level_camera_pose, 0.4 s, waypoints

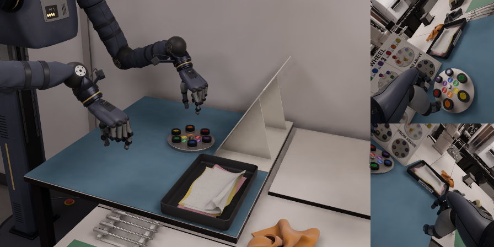R -185 547 1061, 0 100 0, 95 0 -31, 29, tips 15 17 125, 15 77 125, 6 44 74, -10 40 66, -21 39 59. L 34 555 1357, 5 100 3, -59 0 81, 29, tips 15 -16 124, 15 -77 125, 6 -43 74, -10 -40 66, -22 -39 59. Base. Camera 670, 1 41 91, 100 -2 0
R454637515500600500595500469029t500500500i500500500m500500500r500500500l500500500 L509639589505600503441500581029t500500500i500500500m500500500r500500500l500500500 B500500500

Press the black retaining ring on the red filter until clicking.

L501635589504600503439500579029m500500499
